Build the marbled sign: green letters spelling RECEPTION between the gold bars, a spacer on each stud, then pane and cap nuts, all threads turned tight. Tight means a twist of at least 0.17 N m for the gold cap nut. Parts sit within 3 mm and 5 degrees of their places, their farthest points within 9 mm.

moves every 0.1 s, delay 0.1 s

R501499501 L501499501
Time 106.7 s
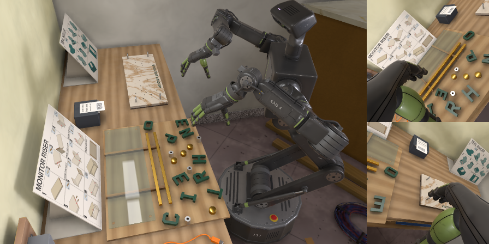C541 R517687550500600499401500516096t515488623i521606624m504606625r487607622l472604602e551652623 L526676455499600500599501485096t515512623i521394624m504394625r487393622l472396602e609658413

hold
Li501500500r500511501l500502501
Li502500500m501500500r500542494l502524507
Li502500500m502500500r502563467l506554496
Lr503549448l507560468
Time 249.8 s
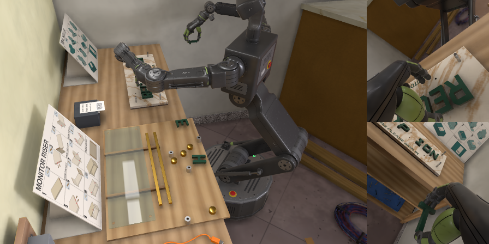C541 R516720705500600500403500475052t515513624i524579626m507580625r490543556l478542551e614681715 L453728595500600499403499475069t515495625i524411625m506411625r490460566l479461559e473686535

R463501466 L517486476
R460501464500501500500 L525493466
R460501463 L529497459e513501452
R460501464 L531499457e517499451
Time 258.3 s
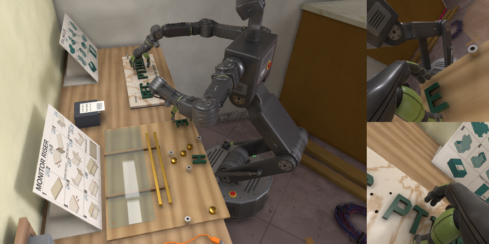C541 R442731643500600499402500478066t515506624i524587626m506588625r490540566l479539560e538685673 L501736527500600500403500474070t515495625i524411625m506411625r490460566l479461559e522677469

L501506501
L501503501
hold
L502500500
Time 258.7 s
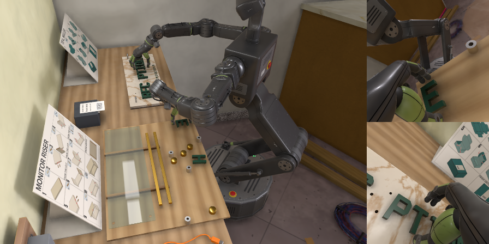C541 R442731643500600499402500478066t515506624i524587626m506588625r490540566l479539560e538685673 L501739528500600500403500474070t515495625i524411625m506411625r490460566l479461559e521677469

L502499500
hold
Lt500496500i500505500m500505500
hold
Lt500496500i500505500m500505500
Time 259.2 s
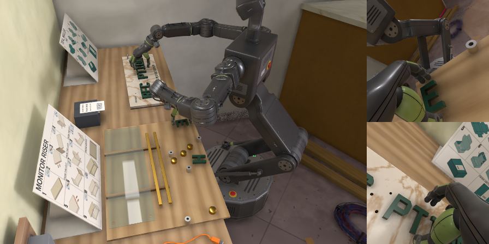C541 R442731643500600499402500478066t515506624i524587626m506588625r490540566l479539560e538685673 L501739528500600500403500474065t515494625i523414625m506413625r490460566l479461559e521677469

Lt500496500i500505500m500505500
Lt500496500i500505500m500505500
Lt500496500i500505500m500505500
Lt500501500i500501500m500501500
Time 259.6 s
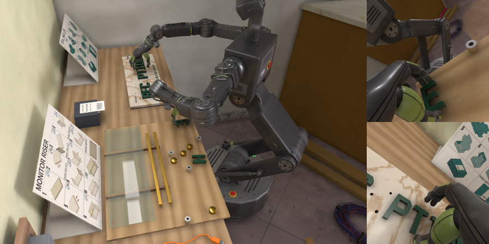C541 R442731643500600499402500478066t515506624i524587626m506588625r490540566l479539560e538685673 L501739528499600500403500474056t515490625i524419625m506419625r490460566l479461559e522677469

Lt500490499i500504499m500504499r500500499l500500499
Lt501478497i499509499m500508498r500500497l500500497
Lt502469494i499513498m499513497l501500497
Lt502472495i499514498r500500497
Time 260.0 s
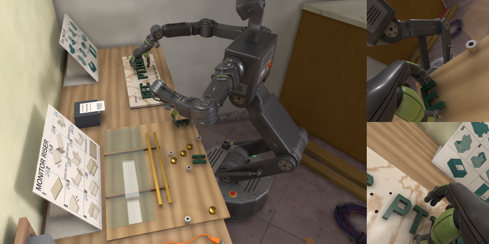C541 R442731643500600499402500478066t515506624i524587626m506588625r490540566l479539560e538685673 L501739528499600500403499474053t515488624i523420625m507420625r490460564l478461557e522677469

Lt502470494i499517498m499516497r500500497l501499498
Ll500500498
Li499516498r500500497l500500498
Ll500500498
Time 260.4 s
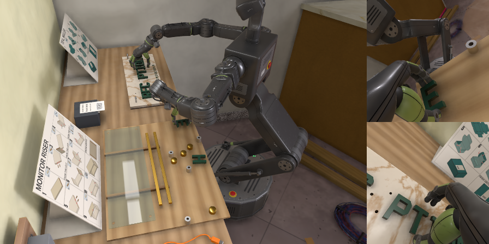C541 R442731643500600499402500478066t515506624i524587626m506588625r490540566l479539560e538685673 L501739528500600500403500474052t515488624i524421625m506421625r491460561l479460555e522677469

R501498500 L501498500m500514496r500500497l500499498
R501494501 L501494500
R503488502 L501487500
R510484508e506490512 L501478501r499499499l500499498
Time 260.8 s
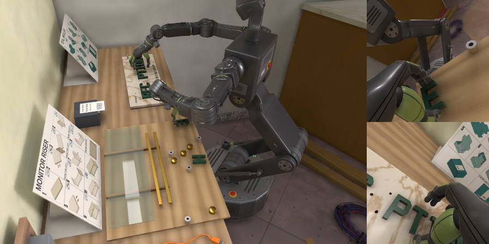C541 R442729643500600499402500478066t515506624i524587626m506588625r490540566l479539560e538684674 L501737527499600500403499474052t515488624i524421625m506421625r491460558l479460553e522676469

R518483515e512488523 L501471502499498500500
R527487525 L497472508499493500500
R535492533 L493479515500486500500r500498499
R538494537 L487488524500477500500
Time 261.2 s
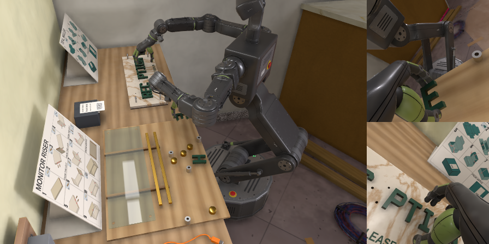C541 R450723651499600499402499479066t515506624i524587626m506588625r490540566l479539560e547681688 L500726530499600500406499467052t515488624i524421625m506421625r490459557l478459551e521677469

R539495536 L482495531500470500500
R539495536 L481499534500467500500
R539495536e538498530 L480500535500466501500
R540495536501500499500e539496526 L480500535500466501500
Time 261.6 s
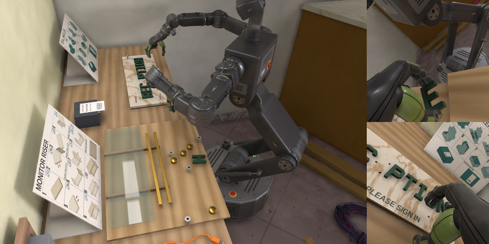C541 R467722667499600499402499479066t515506624i524587626m506588625r490540566l479539560e564681702 L492724543500600499429500429052t515488624i524421625m506421625r490457556l478459551e517678471

R539494536e539498523 L481499535500466501500
R539495537e540500520 L481499535500465501500
R539496536e540500517 L480500535500465501500
R537495535 L480500536500466501500
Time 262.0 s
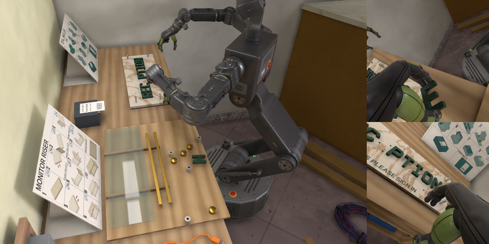C541 R484720683500600500402500479066t515506624i524587626m506588625r490540566l479539560e583681711 L483724558501600499474499403052t515488624i524421625m506421625r490457556l478459551e511679474

R534495532 L480499535500466502500
R526497524 L480500535500466502500
R516498514 L479500535500465501500
R507498506 L479499534500465501500e467507528
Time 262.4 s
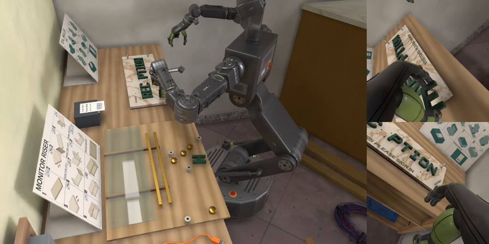C541 R497719695500600500402500479066t515506624i524587626m506588625r490540566l479539560e595681714 L474725574501600499525498403052t515488624i524421625m506421625r490457556l478459551e501682481

L479499534500466502500e466506533
R501499500 L479499535500466502500e464504539
L479499535500465502500e464506547
L479498535499465502500e465507553
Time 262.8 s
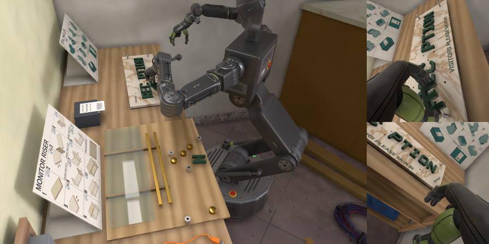C541 R498718696500600500402500479066t515506624i524587626m506588625r490540566l479539560e595681715 L465725589502600499569498428052t515488624i524421625m506421625r490457556l478459551e486685498

L479499535499465502500e469506558
L479499534499466502500e474503562
L479498534500466502500e480501563
L479499534500466502500e486502566
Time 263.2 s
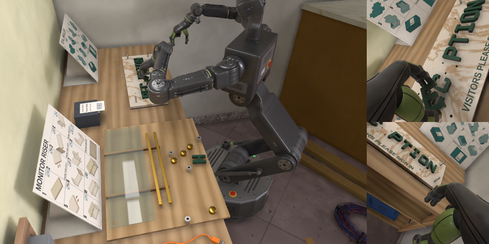C541 R498719696500600500402500479066t515506624i524587626m506588625r490540566l479539560e595682715 L456725605502600499596498472052t515488624i524421625m506421625r490457556l478459551e475686525

L480499533500467502500e492500565
L484505527499472501500e497502553
L488509520500480501500e500502539
L494515510500489501500e501506520
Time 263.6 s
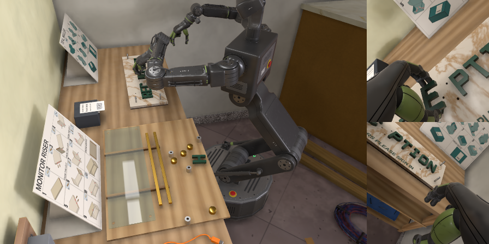C541 R498719696500600500402500479066t515506624i524587626m506588625r490540566l479539560e595681715 L448727618501600499599499516052t515488624i524421625m506421625r490457556l478459551e473687547

L498518502500495501500
L500516499
L500511499
hold
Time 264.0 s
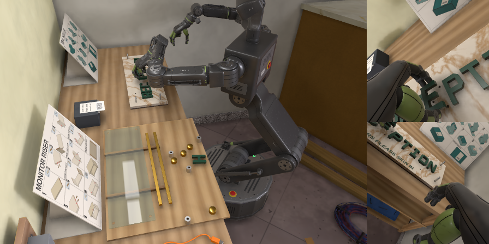C541 R498718696500600500402500479066t515506624i524587626m506588625r490540566l479539560e595682715 L447734620500600499597500524052t515488624i524421625m506421625r490457556l478459551e473690549

hold
L501499499
hold
Lt503469493
hold
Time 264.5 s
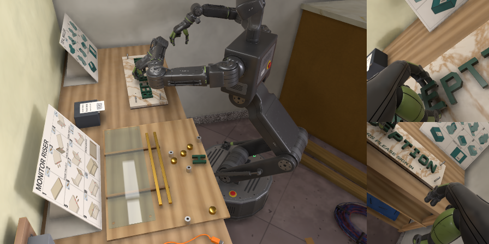C541 R498718696500600500402500479066t515506624i524587626m506588625r490540566l479539560e595682715 L447735620500600499597500524052t515488624i524421625m506421625r490457556l478459551e473691549

R500499499 L500499499
R500499498 L500499498
R500499498 L500499498
hold
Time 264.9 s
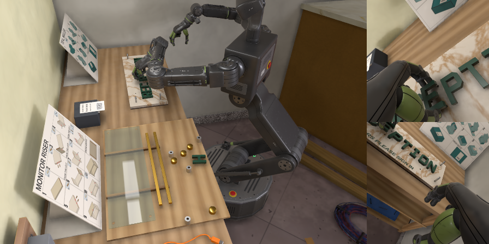C541 R498719695500600500402500479066t515506624i524587626m506588625r490540566l479539560e595682715 L446735620500600499597500524052t516488624i524421626m506421625r490457556l478459551e473691549

hold
L500500499
L500501499
L501502499500501499500
L501503499
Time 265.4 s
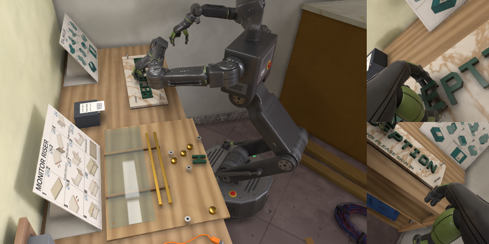C541 R498719695500600500402500479066t515506624i524587626m506588625r490540566l479539560e595682715 L446735620501600499597499523052t516488624i524421626m506421625r490457556l478459551e473691549

L500503498
L500504498
L501505499
L501505499
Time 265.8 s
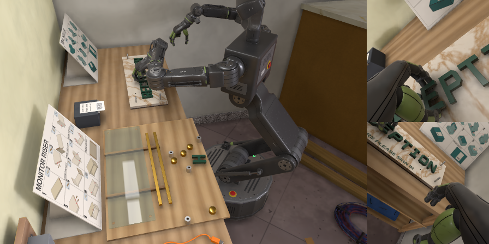C541 R498719695500600500402500479066t515506624i524587626m506588625r490540566l479539560e595682715 L446737620501600499597499523052t516488624i524421625m506421625r490457556l478459551e473692548

L501507499
L501509499
L501508499
L501507499
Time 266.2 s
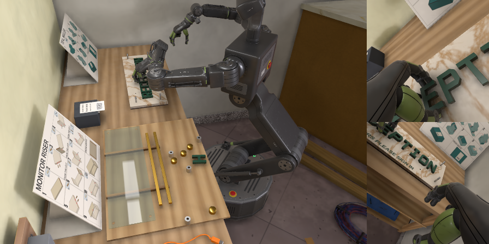C541 R498718695500600500402500479066t515506624i524587626m506588625r490540566l479539560e595682715 L446739620500600500597500523052t515488624i524421625m506421625r490457556l478459551e474693548

hold
hold
L501503499t501484498i499508499m500507498
L501500499t501500500i500500501m500500501
Lt500502500i500498500m500498500
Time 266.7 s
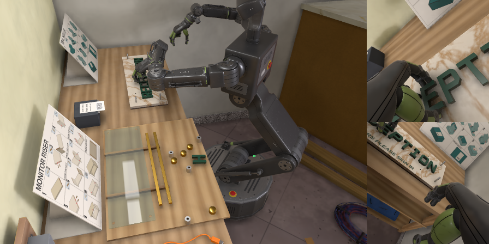C541 R498719696500600500402500479066t515506624i524587626m506588625r490540566l479539560e595682715 L446739620501600499597500523054t515489624i523421626m506420625r490457556l478459551e474693548

L501500499t500503500i500496500m500496500
Lt500507500i500492500m500492500r500501502l500501501
L501499499t500505500i500493500r500501504l500502505
L501497499t500502500i500494499m500497500
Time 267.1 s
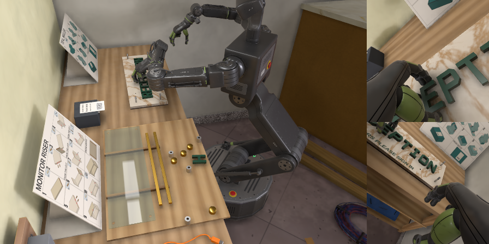C541 R498719696500600500402500479066t515506624i524587626m506588625r490540566l479539560e595682715 L446739620501600499597499523067t515495624i524413626m506413625r490458558l478460552e474693548

L501494499t500499500i500498499r500501506
L501488499t500498500i500501500l501500502
L500484499r500501505
L500483499r500500502l500500502
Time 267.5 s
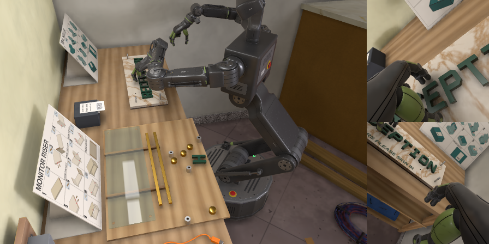C541 R498719695500600500402500479066t515506624i524587626m506588625r490540566l479539560e595682715 L446735620501600499597499523067t515494624i524412625m506413625r490460564l479461556e473691548

L501487499r500500502l500500502
L501493499
Ll500500502
hold
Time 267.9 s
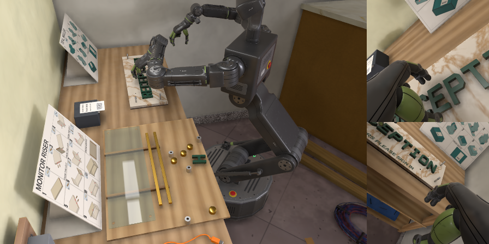C541 R498719696500600500402500479066t515506624i524587626m506588625r490540566l479539560e595682715 L446732620501600499597499523066t515494624i524413625m506413625r490460566l478461559e473690549

hold
L500495499l501500500
L500490499
L501483499e499488501
L501479499e499483502
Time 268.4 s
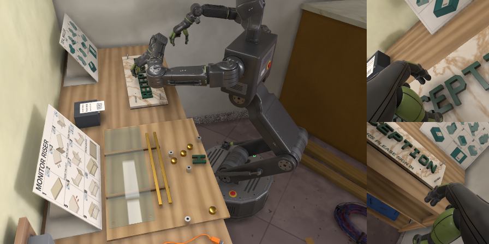C541 R498719695500600500402500479066t515506624i524587626m506588625r490540566l479539560e595682715 L446728620501600499597499523066t515494624i524413625m506413625r490460566l479461559e473687549

L501482499e499482500
L500488499e499486501
Re499497501
L500497499
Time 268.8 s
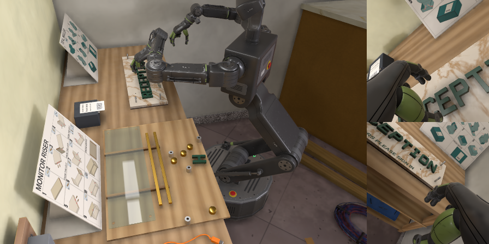C541 R498719695500600500402500479066t515506624i524587626m506588625r490540566l479539560e595681715 L446722620501600499597499523066t515494624i524413625m506413625r490460566l479461559e473681549

hold
hold
hold
B497504505
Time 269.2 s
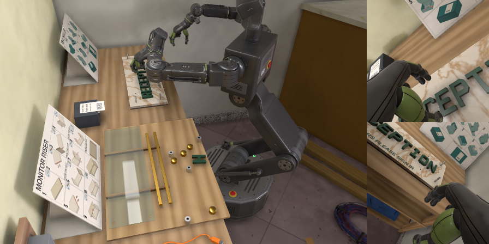C541 R498719695500600500402500479066t515506624i524587626m506588625r490540566l479539560e595681715 L446723620501600499597499523066t515494624i524413625m506413625r490460566l479461559e473681549

B492511514
B487520525
B481528534
B476534543
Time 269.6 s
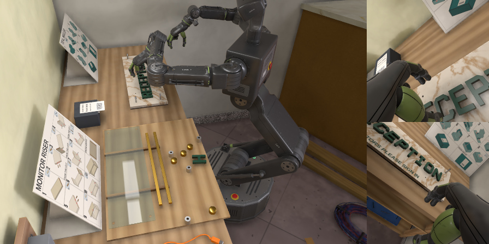C541 R491719680500600500404500472066t515506624i524587626m506588625r490540566l479539560e587681705 L445723601501600499596499529066t515494624i524413625m506413625r490460566l479461559e476681531

B471540550
B468545557
B464548562
B462551567
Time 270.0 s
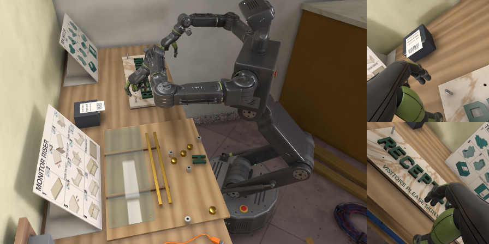C541 R479719638500600500410500456066t515506624i524587626m506588625r490540566l479539560e570681680 L447723553501600500589499545066t515494624i524413625m506413625r490460566l479461559e490681489

B460553569
B459554571
B459554570
B461553568
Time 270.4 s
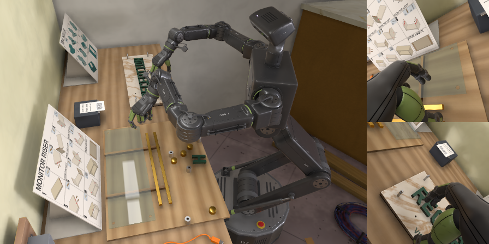C541 R475718584500600500422500438066t515506624i524587626m506588625r490540566l479539560e554681644 L461723493501600500577499563066t515494624i524413625m506413625r490460566l479461559e517681441

B463550565
B465547561
B469542554
B474537546
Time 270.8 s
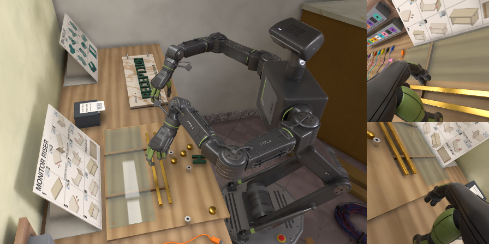C541 R480718537500600500435500424066t515506624i524587626m506588625r490540566l479539560e547681611 L484723445501600501564499576066t515494624i524413625m506413625r490460566l479461559e548681405

R500500503500500500500 B479530539
B484524529
B489519520
B495511510
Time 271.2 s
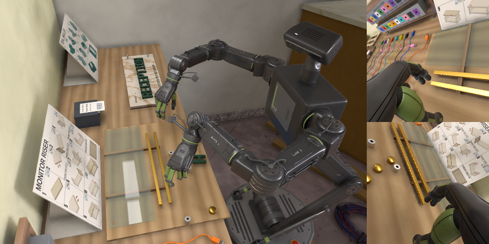C541 R486718517500600500442500419066t515506624i524587626m506588625r490540566l479539560e545680593 L499721426501600500557500582066t515494624i524413625m506413625r490460566l479461559e567681388

hold
hold
hold
hold
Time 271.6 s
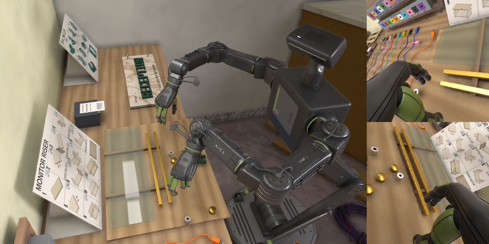C541 R486719514500600500442500418066t515506624i524587626m506588625r490540566l479539560e544680591 L499722423501600500557499582066t515494624i524413625m506413625r490460566l479461559e568682386

hold
R503499495
L502501498
hold
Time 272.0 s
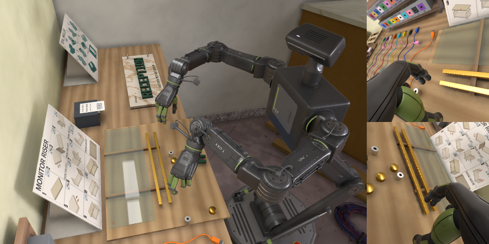C541 R486718513500600500443500418066t515506624i524587626m506588625r490540566l479539560e544680591 L500722422501600500556499583066t515494624i524413625m506413625r490460566l479461559e569682386

hold
Rt500501500m500499500 Lt500498500i500501500m500501500
R499501498500503500500t500512500i500489500m500488500 L500501497500504500500t500487500i500512500m500512500
R496502498500508501500 L499501494500508501500
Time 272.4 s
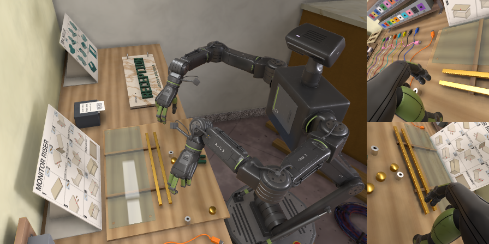C541 R486718513500600500441500419060t515509625i524584626m506584625r490540566l479539560e544680591 L499722422501600500558499581059t515490624i524416626m506416625r490460566l479461559e569682385

R490504498499515501500t500511500i500489500m500488500 L496503490500515501500t500488500i500512500m500512500
R485506499499521501500t500510500i500487500m500488500 L493504487500523501500t500490500i500512500m500512500
R481508499499526501500t500509500i500488500m500489500 L491504485500527502500t500491500i500510500m500510500
R480509498499528501500t500509500i500493500m500495500 L491504484500528502500t500492500m500505500
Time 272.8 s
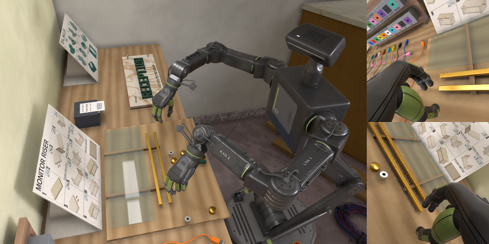C541 R479721513499600499420498440029t515523625i524567626m506568626r490540566l479539560e542680589 L496723417499600499580501560028t515475624i524433626m506433625r490460566l479461559e575683378

R480509498499527502500t500504500i500497500m500497500 L491504485500528502500t500497500i500503500m500503500e514500488
R481510499499526502500t500500499 L492506486500526502500t500501500m500501500
R487512499500520501500t500504499i499497499m500496499r500500499l500500499 L495510489500519502500t500495499i500504499m500504499r500500499l500500499
R492514499500513501500t500502500i499500500m500499500r499500500l500499500 L498514493500511501500t499500500i500501500m500501500r499500500l500501500
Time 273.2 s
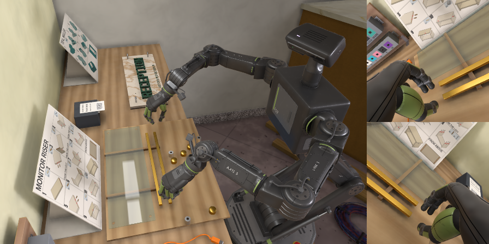C541 R471725513497600499404496474021t515528624i524564626m506564625r490540566l479539559e539682583 L492726412497600499596503527021t515472624i524436625m506436625r490460566l479461559e583684373

R496511499500506501500r499500500 L499512497500505501500t500495499i500502499m500502499r500500499l500500499
R500508499i500501500r500500501 L500509499t500501500i500498500m500499500r500500501l500500501
R501504499m500501500 L501505499r500500501
R501502499500500500500l501501500 Lr500500501
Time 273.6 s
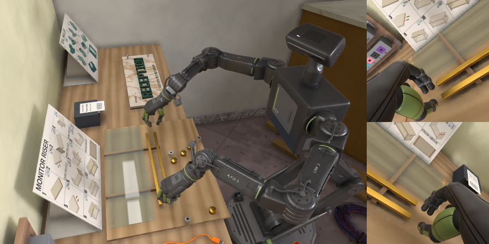C541 R470729513496600499402496479020t515529624i523564625m506564625r490540567l478538560e538683582 L491730411496600499597504522019t515470624i524436625m506436625r490460567l479461560e583686372

L502501499m500499501
R502500499r500500499 Lr500500499
L501501499
hold
L501502499
R501501498 L501502499
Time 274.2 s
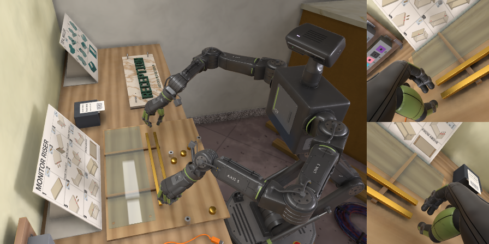C541 R470729513496600499402496479020t515529624i523564625m506565625r490540566l479539560e538683582 L491730411496600499597504522021t515471624i524436625m506435626r490460566l479461560e584686372

Re503497506
hold
L501501499
hold
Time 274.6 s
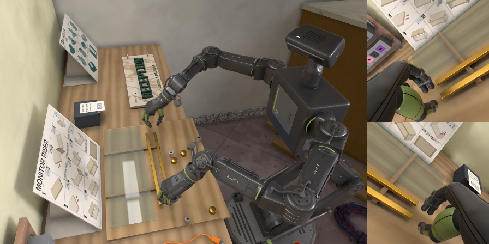C541 R470729513496600499402496479020t515529624i523564625m506565625r490540566l479539560e538682582 L491730411496600499597504522021t515471624i524436625m506435626r490460566l479461560e584687372

R502501498 L500501500
R502502495 L500502503
R503503489 L499503507
R504504483 L498504512
R505505480 L497505516e485498512
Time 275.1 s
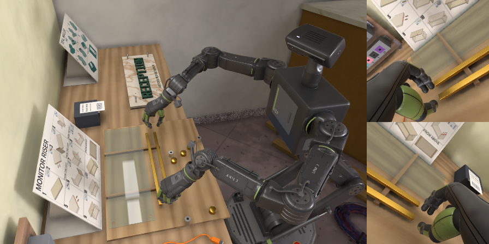C541 R470730510496600499402496479020t515529624i523564625m506565625r490540566l479539560e536683579 L491731413496600499597504522021t515471624i524436625m506435626r490460566l479461560e581687374

R506506478 L497506518501500501500
R506506479 L497506517
R505507482 L498508513
R503507488 L498507509
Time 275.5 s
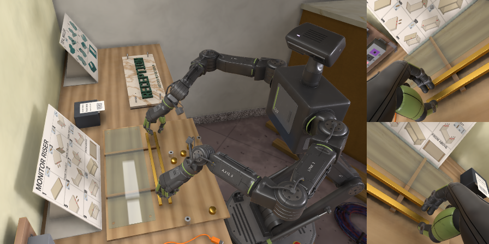C541 R472732501496600499402496479020t515529624i523564625m506565625r490540566l479539560e534684573 L489733421495600500597505522021t515471624i524436625m506435626r490460566l479461560e578688377

R502508494 L500508504
R502509498 L501509501
R502508499 L501509499
R501507499 L501507499
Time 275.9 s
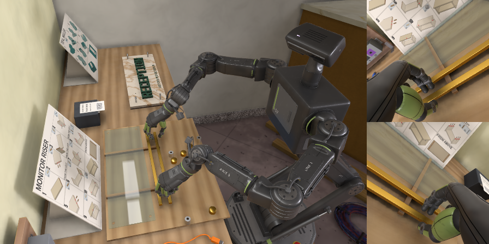C541 R472736499496600499402496479020t515529624i523564625m506565625r490540566l479539560e534686572 L489737423495600500597505522021t515471624i524436625m506435626r490460566l479461560e577690378

R501505499 L501505499
L501503499
hold
hold
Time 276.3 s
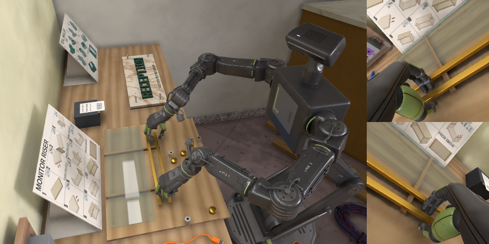C541 R472737499496600499402495479020t515529624i523564625m506565625r490540566l479539560e534686572 L489738423495600500597505522020t515471624i524436625m506435625r490460566l479461560e577691378

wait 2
R500502499500501500500t500505500i500495500m500495500 L501502499t500496501i500504501m500505500
R499502499 L500502499499500500500
R500503499501500500500t500505500i500495500m500495500 Lt500496500i500506500m500506500
Rt500505500i500495500m500495500 L501502499t500494500i500507500m500505500
